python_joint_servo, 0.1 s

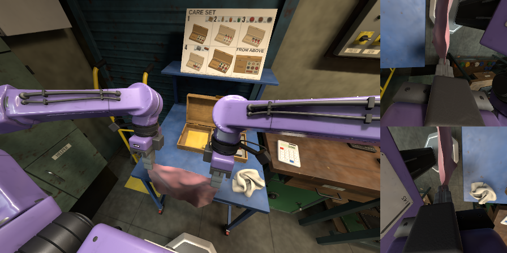R joints 153 12 56 112 9 -87 -5, 300 -7 1038, -30 -1 -96, 96 1 -30, 2. L joints 157 56 45 130 -4 -112 4, 297 207 1037, -29 0 -96, -96 -1 29, 2. Torso joints 691. Base. Camera 129 23 1412, 70 20 -69, 27 -96 0
right.servo_j([2.664, 0.218, 0.969, 1.956, 0.159, -1.526, -0.093])
right.gripper.move(0.002)
left.servo_j([2.747, 0.982, 0.779, 2.274, -0.075, -1.960, 0.072])
left.gripper.move(0.002)
torso.move(0.691)
base.move(0.000, 0.000, 0.000)

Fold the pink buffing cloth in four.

right.servo_j([2.630, 0.204, 0.951, 1.990, 0.105, -1.444, -0.122])
right.gripper.move(0.001)
left.servo_j([2.671, 1.009, 0.788, 2.307, -0.167, -1.908, 0.068])
left.gripper.move(0.001)
